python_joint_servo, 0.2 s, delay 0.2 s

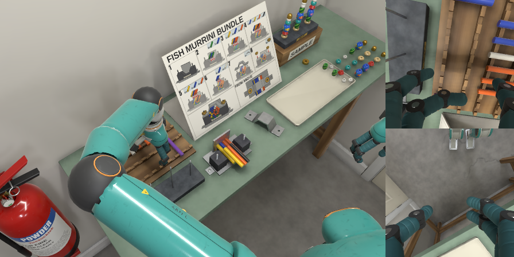R joints 87 64 -60 124 99 -95 -10, 362 -158 166, 0 0 -100, 0 100 0, 50, tips 0 -34 146, 12 33 147, -12 33 147. L joints 109 80 -119 90 -68 64 60, 477 410 84, 0 -1 -100, 78 63 -1, 65, tips 0 74 146, 12 -31 147, -12 15 123. Torso joints 479. Base. Camera -33 358 933, 57 -6 -82, -11 -99 0
right.servo_j([1.522, 1.118, -1.051, 2.163, 1.722, -1.663, -0.183])
right.gripper.move(0.050)
right.move_thumb(0.000, -0.034, 0.146)
right.move_index(0.012, 0.033, 0.147)
right.move_middle(-0.012, 0.033, 0.147)
left.servo_j([1.905, 1.394, -2.071, 1.569, -1.182, 1.112, 1.051])
left.gripper.move(0.065)
left.move_thumb(0.000, 0.074, 0.146)
left.move_index(0.012, -0.031, 0.147)
left.move_middle(-0.012, 0.015, 0.123)
torso.move(0.479)
base.move(0.000, 0.000, 0.000)

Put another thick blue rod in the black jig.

left.servo_j([1.857, 1.607, -2.091, 1.633, -1.228, 1.100, 0.902])
left.gripper.move(0.063)
left.move_thumb(0.000, 0.072, 0.146)
